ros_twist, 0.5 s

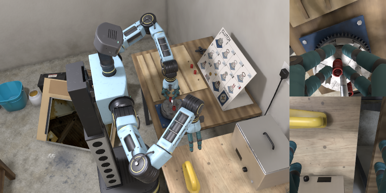R 340 -360 252, 0 0 -100, 0 100 0, 112, tips 19 -66 131, 19 66 131, -19 66 131, -19 -66 131. L 359 8 112, 0 0 -100, 94 -34 0, 8, tips 18 13 130, 19 -11 129, -19 -15 131, -19 15 131. Base. Camera 70 -996 1335, 9 64 -76, 97 -23 -8

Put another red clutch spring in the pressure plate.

right_twist: {linear: {x: 0.000, y: 0.000, z: 0.000}, angular: {x: 0.00, y: 0.00, z: 0.00}}
right_gripper: {position: 0.112}
right_thumb: {thumb_x: 0.000, thumb_y: 0.000, thumb_z: 0.000}
right_index: {index_x: 0.000, index_y: 0.000, index_z: 0.000}
right_middle: {middle_x: 0.000, middle_y: 0.000, middle_z: 0.000}
right_ring: {ring_x: 0.000, ring_y: 0.000, ring_z: 0.000}
left_twist: {linear: {x: 0.000, y: 0.001, z: -0.006}, angular: {x: 0.00, y: 0.00, z: 0.00}}
left_gripper: {position: 0.025}
left_thumb: {thumb_x: 0.000, thumb_y: 0.018, thumb_z: 0.001}
left_index: {index_x: 0.000, index_y: -0.021, index_z: 0.004}
left_middle: {middle_x: 0.000, middle_y: -0.020, middle_z: 0.004}
left_ring: {ring_x: 0.000, ring_y: 0.022, ring_z: 0.004}
cmd_vel: {linear: {x: 0.000, y: 0.000}, angular: {z: 0.000}}
